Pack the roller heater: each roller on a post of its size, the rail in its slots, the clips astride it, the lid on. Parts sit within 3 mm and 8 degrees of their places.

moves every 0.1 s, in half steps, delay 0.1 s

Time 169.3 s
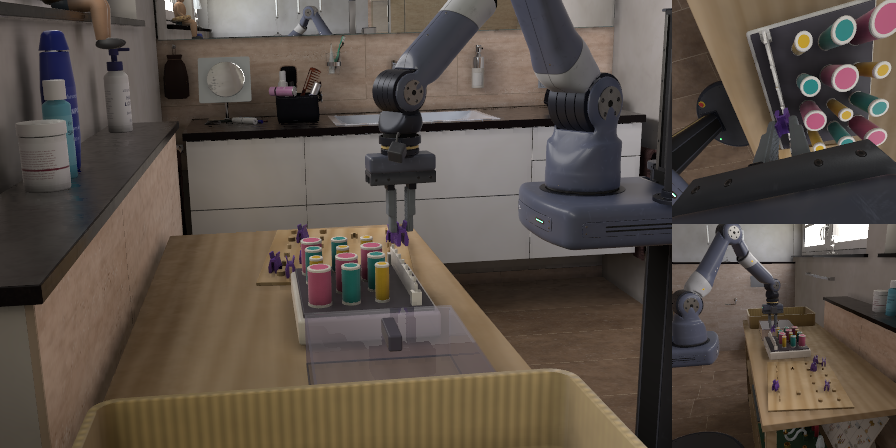C514 R526583580500600500401500485017e575465615

R508504418500506500500
R504506444
R504506467497502501500
R504508486
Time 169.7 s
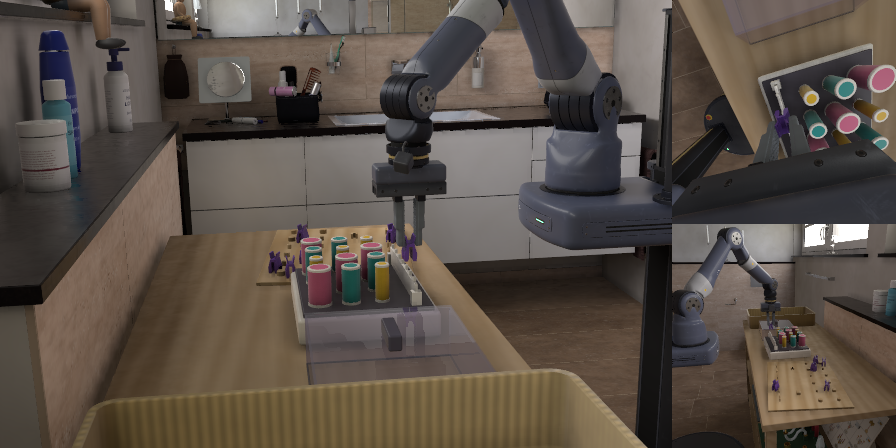C514 R528585563500600501401500490017e575470605

R502510497
R500510500
R501508503
R501504503
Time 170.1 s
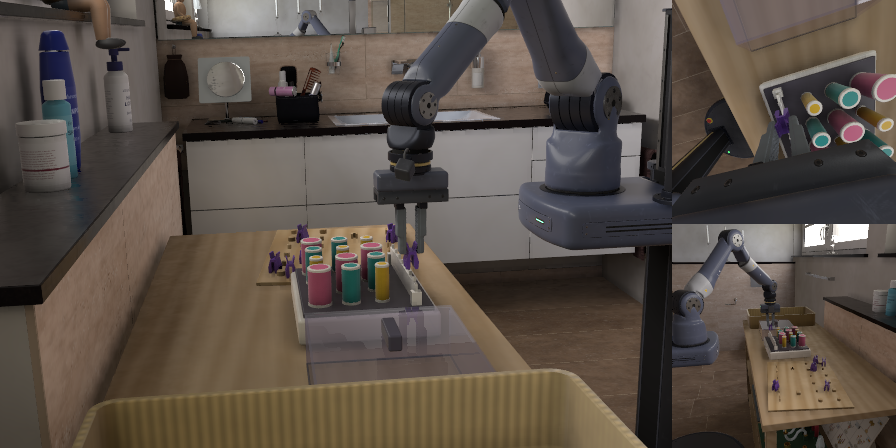C514 R528587561500600500400500490017e574471604

hold
hold
hold
R502508501
R503516502
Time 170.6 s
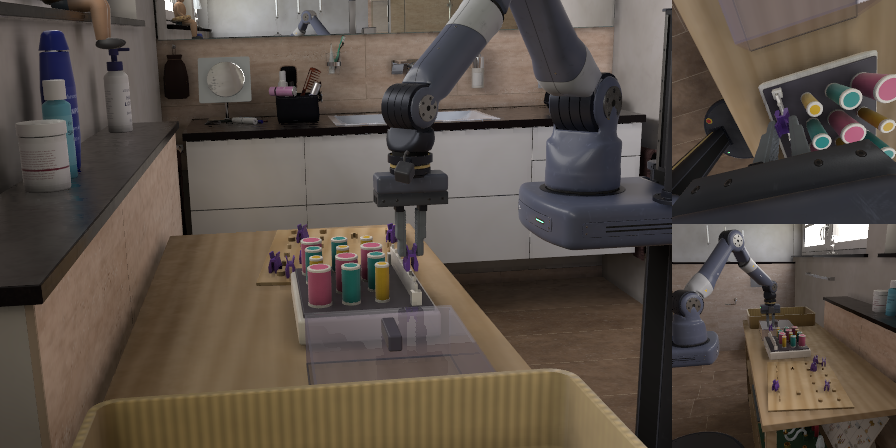C514 R528588561500600500400500490017e574471603

R503520502
R501520503
R501526503
R501528503
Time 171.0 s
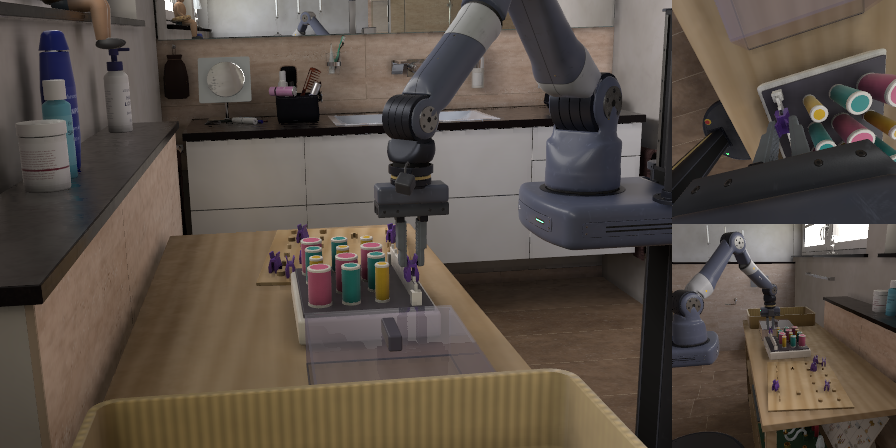C514 R528593561500600500400500490017e573474602

R502524501500500500500
R502516501
R501508503
R501502503
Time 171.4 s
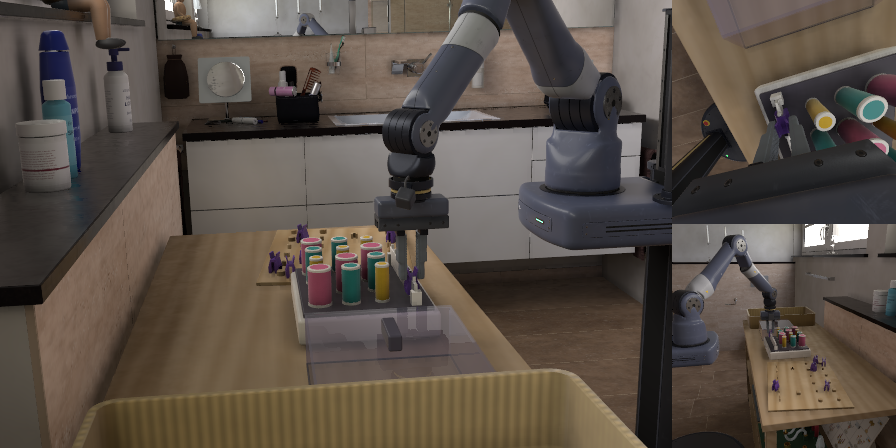C514 R528597561500600500400500490017e571476600

hold
hold
R501498503
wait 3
R502498501500500500510
R502498501500500500509
hold
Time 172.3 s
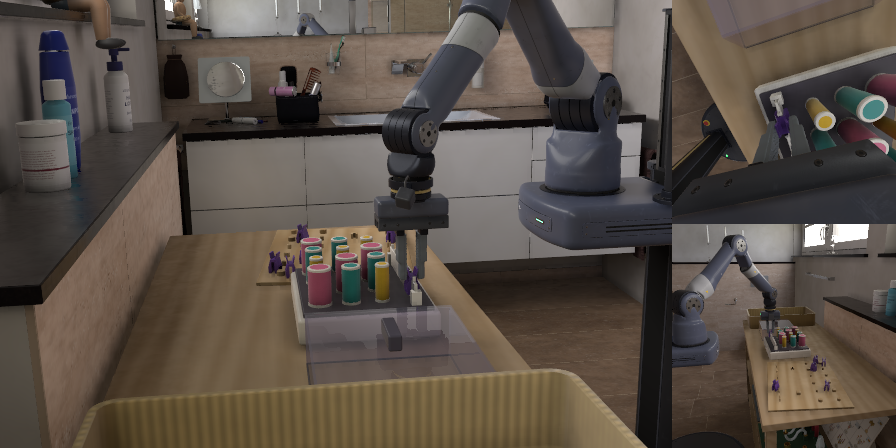C514 R528597561500600500400500490022e571476600

hold
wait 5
R501482503
R500460504
R492440514
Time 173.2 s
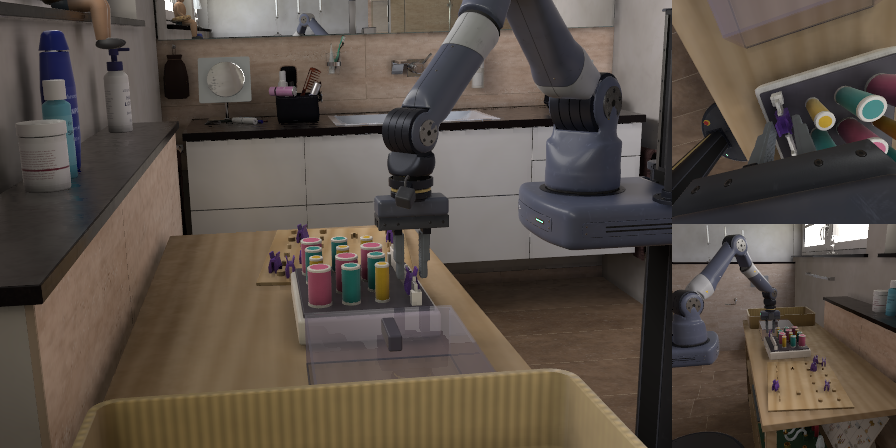C514 R528596561500600500400500490026e571476601

R481432528500500500506
R463448553
R447474575
R440490587
